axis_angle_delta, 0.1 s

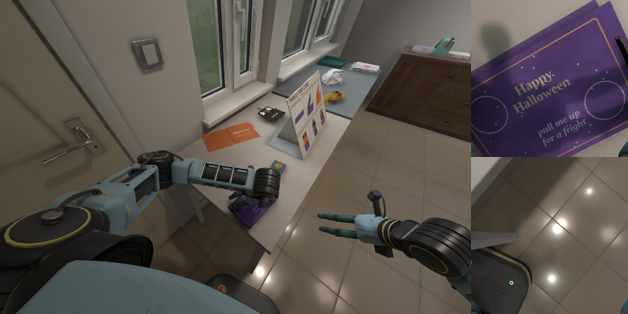R 428 -199 90, 45 21 -87, 43 -90 0, 112, tips 19 -79 123, 19 78 123, -19 79 124, -19 -78 123. L 420 100 20, 26 21 -94, 63 -77 0, 112, tips 19 79 123, 19 -78 123, -19 -79 123, -19 79 123. Base. Head 25 47. Camera 125 32 571, 62 29 -73, 42 -91 0

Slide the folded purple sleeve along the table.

right position: 0.0 0.0 0.0; thumb: 0.0 -0.1 0.0; index: 0.0 0.0 0.0; middle: 0.0 0.0 0.0; ring: 0.0 0.0 0.0
left position: -0.5 -0.6 -0.2; rotation: 0.01 0.01 1.00 2.0; thumb: 0.0 0.0 0.0; index: 0.0 0.0 0.0; middle: 0.0 0.5 0.3; ring: 0.0 -0.1 0.1
base: 0.0 0.0 0.0
